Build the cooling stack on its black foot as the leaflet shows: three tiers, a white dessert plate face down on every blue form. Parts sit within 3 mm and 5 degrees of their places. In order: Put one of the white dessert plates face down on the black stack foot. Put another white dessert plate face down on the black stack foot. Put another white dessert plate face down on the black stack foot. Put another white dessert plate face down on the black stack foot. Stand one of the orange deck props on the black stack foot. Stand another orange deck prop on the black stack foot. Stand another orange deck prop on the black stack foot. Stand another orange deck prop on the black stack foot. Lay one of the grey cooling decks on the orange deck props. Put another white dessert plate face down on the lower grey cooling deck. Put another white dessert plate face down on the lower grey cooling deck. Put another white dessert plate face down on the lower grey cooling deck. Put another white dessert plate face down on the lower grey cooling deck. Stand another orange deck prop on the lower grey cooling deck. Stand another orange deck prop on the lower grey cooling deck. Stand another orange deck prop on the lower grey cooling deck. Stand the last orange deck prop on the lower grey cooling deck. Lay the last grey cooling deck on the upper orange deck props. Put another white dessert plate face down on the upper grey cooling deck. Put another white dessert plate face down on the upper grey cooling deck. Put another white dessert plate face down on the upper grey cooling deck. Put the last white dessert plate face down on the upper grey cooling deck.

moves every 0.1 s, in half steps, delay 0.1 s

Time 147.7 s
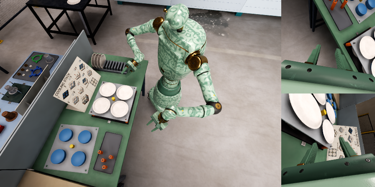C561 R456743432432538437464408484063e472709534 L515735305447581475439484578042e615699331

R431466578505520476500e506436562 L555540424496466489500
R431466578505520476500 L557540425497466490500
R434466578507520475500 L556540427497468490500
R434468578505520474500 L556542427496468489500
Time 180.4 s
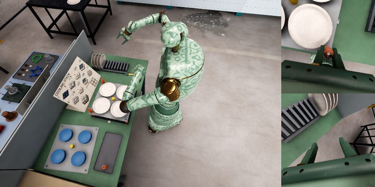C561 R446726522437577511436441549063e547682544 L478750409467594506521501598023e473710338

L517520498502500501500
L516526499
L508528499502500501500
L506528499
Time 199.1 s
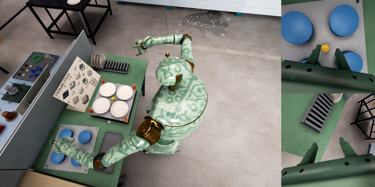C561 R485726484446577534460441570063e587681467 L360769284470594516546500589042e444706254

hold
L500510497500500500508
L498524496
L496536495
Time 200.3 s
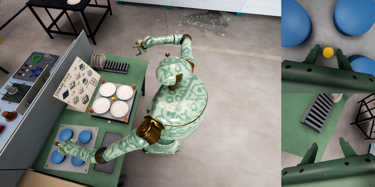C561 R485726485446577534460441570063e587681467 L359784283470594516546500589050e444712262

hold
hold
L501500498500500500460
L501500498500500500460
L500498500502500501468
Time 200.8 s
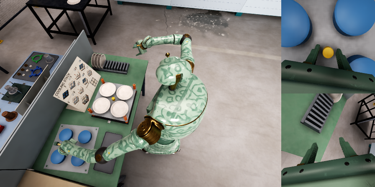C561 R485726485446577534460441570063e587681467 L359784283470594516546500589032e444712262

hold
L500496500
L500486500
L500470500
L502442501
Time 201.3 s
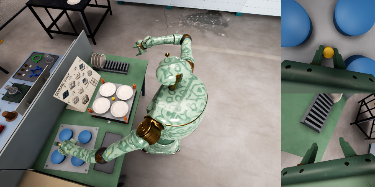C561 R485726485446577534460441570063e587681467 L359783283470594516546500589027e444711260

L503422502
L506406505
L510404510500502500500
L514406515500504500500
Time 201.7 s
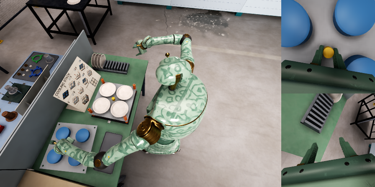C561 R485726485446577534460441570063e587681467 L359769284470594516545500589027e445707254

L517410521
L522412527500502503500
L529416535502504501500
L536424542502504501500
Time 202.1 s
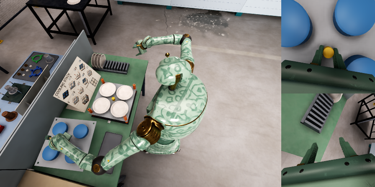C561 R485726485446577534460441570063e587681467 L364748289470594515547500588027e445699248

L538430549502504501500
L543438555
L546444558502504501500
L551452562
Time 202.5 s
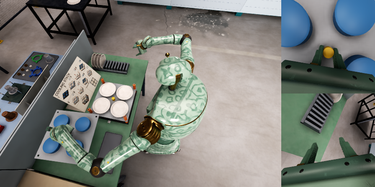C561 R485726485446577534460441570063e587681467 L372735300470594516548500588027e445695247

L553460566502504501500
L554468568
L554474568501504498500
L557478571501504498500
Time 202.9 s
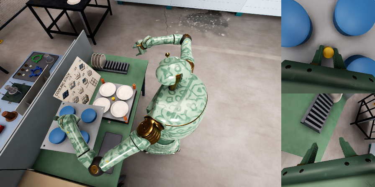C561 R485726485446577534460441570063e587681467 L382729312470594517549500587027e443694249

L557482571502504501500
L557488571502506501500
L558492569
L558494569
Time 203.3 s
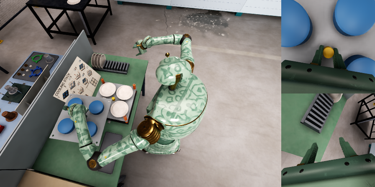C561 R485726485446577534460441570063e587681467 L396727330471594517551500586027e439695258

L557498571502504501500
L557502571
L556504568501506498500
L558506566
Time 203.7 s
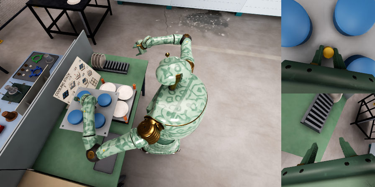C561 R485726485446577534460441570063e587681467 L408728345470594518552500585027e436697269

L558508566
L555510567502504501500
L556512568
L556514565500504500500
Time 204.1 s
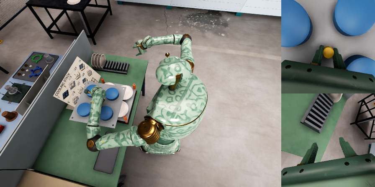C561 R485726485446577534460441570063e587681467 L418731358471594519554500584027e434698279

L554516564
L551516562501504498500e508520562
L548516556e512522557
L537512541e509514542
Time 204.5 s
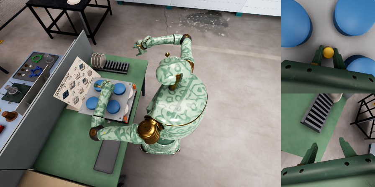C561 R485726485446577534460441570063e587681467 L431736375472594519555500583027e436702297

L523508523e506506525
L511502508e503502510
L504496501e499500502
Le498498499
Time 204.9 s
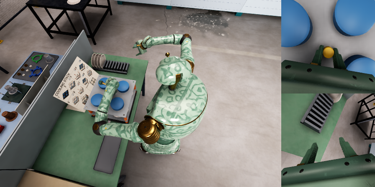C561 R485726485446577534460441570063e587681467 L435739379472594519556500583027e437703300

hold
hold
L503502500
L503510500500500503500
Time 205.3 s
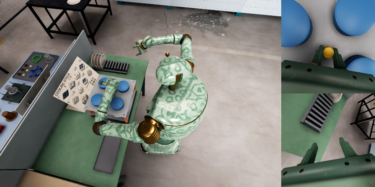C561 R485726485446577534460441570063e587681467 L435739380472594519556499583027e437703300

L504516498
L504516498
L504514498
L501512498
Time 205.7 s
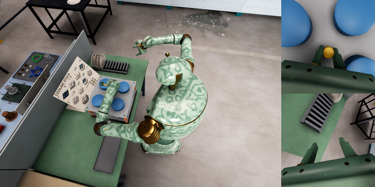C561 R485726485446577534460441570063e587681467 L435743380471594519556500583027e438706300

L501512498
L501512498
L503510500
L503508500
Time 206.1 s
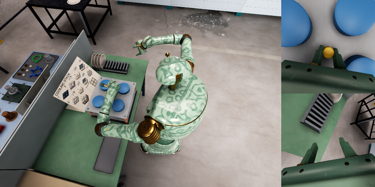C561 R485726485446577534460441570063e587681467 L435748380471594519556500583027e439709299

L501502498500500500500
L501498498
hold
hold
L501494498
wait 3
R501498498500500500461 L500498500500500500523
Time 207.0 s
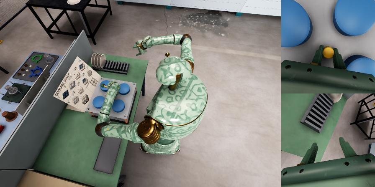C561 R485726485446577534460441570063e587681467 L435749379472594519556500583027e439709299

hold
hold
hold
R506498499 L501496498
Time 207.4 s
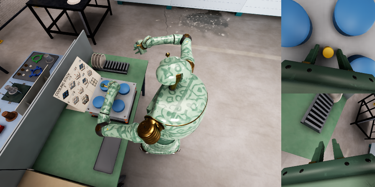C561 R485726485446577534460441570024e587681467 L435749380472594519556500583050e439709299

R519494502500502500500 L501482498
R539492505497506500500 L499462492
R567496508493514502500 L491440473
R587502511490522503500 L480432450501502496500
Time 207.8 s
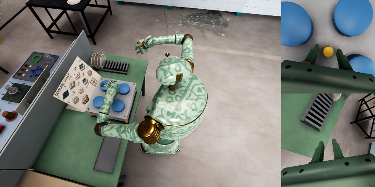C561 R489725485446577534462441571024e591681466 L435745379472594519556500583050e438707299

R599504512486528502500 L468444426
R602506512484530501500 L461464410500502493500
R602508512484532501500 L457476402500502493500e502488401
R603508513483532502500 L455482401500502493500e512492398
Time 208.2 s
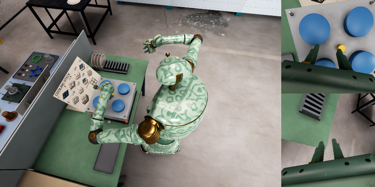C561 R513726488453580538481449584024e612676457 L427732362476595521557497582050e434698278

R604510511483532502500 L456488399499502492500e518490401
R604512511484532501500 L455494398499500492500
R602512512484532501500 L456498399500500493500
R602510512483532502500e553488447 L455500401499502494500
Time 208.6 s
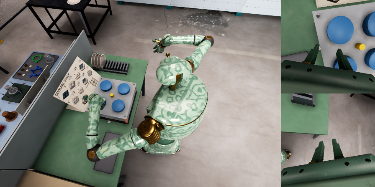C561 R536728491461583539504459591024e627672446 L418730339481596521558493581050e440696256

R602510512483532502500e548492446 L457504405499502494500
R602512512483532502500e543486447 L464508418499500494500
R602514512484532501500e535486451 L475512443500500497500
R602512512484532501500e531488453 L486512469
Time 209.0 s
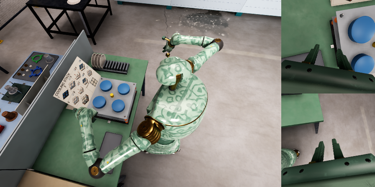C561 R556731493467587537524470592024e635670437 L410731322485596522558491581050e445693245

R600514511483532502500e525490457 L494508488
R600514511483532502500e524492458
R602514512484532501500
R602512512484532501500
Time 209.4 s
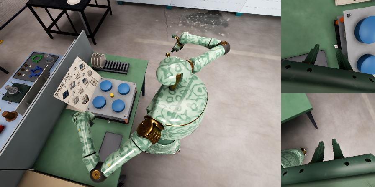C561 R578734495474591533547482586024e642668427 L408732318485596522558490581050e447692242

R601512509484532501500
R601514509484532501500e509496479
R598514509483532502500e505502486
R598514509486532502500e503502492
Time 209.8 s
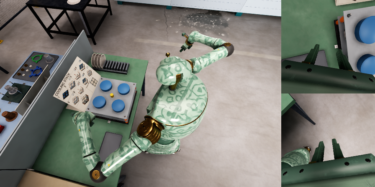C561 R601737497481594528567492574024e644666421 L408733318485597522558491581050e447692242

R596516510487528500500e502504497
R582514507490520500500
R556512505494510501500
R532508504498504499500
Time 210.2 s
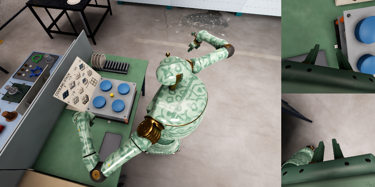C561 R621740499484596522581500559024e645667419 L408732318485596522558491581050e447692242

R513502502
R503500500
R500500500500500500500
R500500500
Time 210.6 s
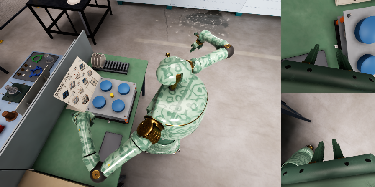C561 R625741500485597521582500557024e645668420 L408733318485597522558491581050e447692242

hold
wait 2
B500499502
B499496505
B497492510
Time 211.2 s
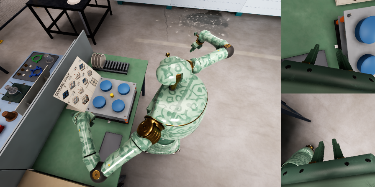C561 R625741500485597521582500558024e645668420 L408733317485597522558491581050e447692242

B496488515
B495485519
B495482524
B494478528
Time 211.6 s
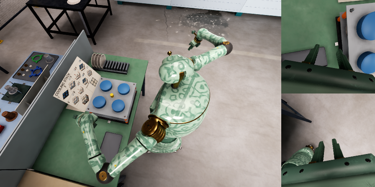C561 R621741507484597520579500562024e645668427 L414732314484596521554491584050e455692241

B493475532
B492472536
B491470539
B490467543
